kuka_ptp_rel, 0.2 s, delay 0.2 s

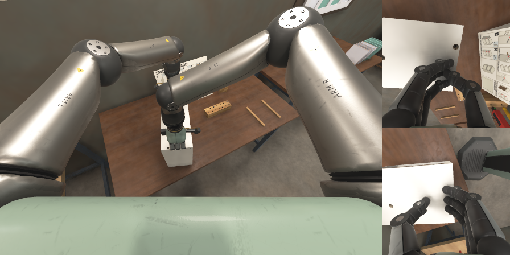R joints 102 -3 -117 104 -61 5 9, 401 61 275, 2 1 -100, -99 -11 -2, 27, tips 0 -42 145, 23 2 145, 0 2 145, -23 2 145. L joints 93 1 -121 47 -69 23 -34, 662 85 276, 0 1 -100, 99 11 0, 0, tips 0 1 143, 23 6 142, 0 -9 146, -23 5 142. Torso joints 922. Base. Head 0 57. Camera 116 0 855, 54 0 -84, 0 -100 0

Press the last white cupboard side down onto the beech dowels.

R: PTP_REL {A1 2.75, A2 0.45, A3 1.25, A4 2.35, A5 -0.37, A6 1.59, A7 1.86}
R: GRIP(21.5)
R: SET_thumb({thumb_x 0.0, thumb_y 2.7, thumb_z 0.0})
L: PTP_REL {A1 2.34, A2 1.63, A3 1.57, A4 3.72, A5 -1.50, A6 -0.71, A7 1.15}
L: SET_thumb({thumb_x 0.0, thumb_y -24.7, thumb_z -12.9})
L: SET_index({index_x 0.0, index_y 12.3, index_z -7.6})
L: SET_middle({middle_x 0.0, middle_y 13.4, middle_z -8.3})
L: SET_ring({ring_x 0.0, ring_y 12.4, ring_z -7.6})
